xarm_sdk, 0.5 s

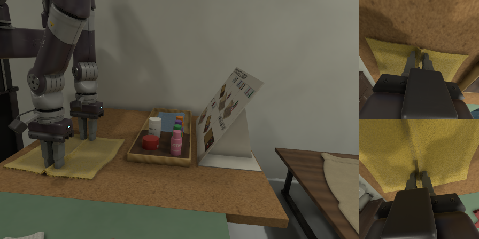R 249 -259 796, 0 0 -100, 99 -10 0, 19. L 262 -67 796, 0 0 -100, 100 -10 0, 22. Base. Camera 591 -828 1134, -2 95 -31, 100 5 8
right.set_servo_cartesian([249.2, -258.9, 795.5, 180.0, -0.2, 84.1])
right.set_gripper_position(173)
left.set_servo_cartesian([262.3, -67.2, 795.8, -179.9, 0.2, 84.5])
left.set_gripper_position(199)
base.move(0.0, 0.0, 0.0)

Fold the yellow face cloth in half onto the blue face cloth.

right.set_servo_cartesian([250.0, -259.7, 793.5, 179.8, -0.3, 84.1])
right.set_gripper_position(67)
left.set_servo_cartesian([262.1, -68.0, 792.8, -179.8, 0.0, 84.3])
left.set_gripper_position(81)
base.move(0.0, -0.1, 0.0)
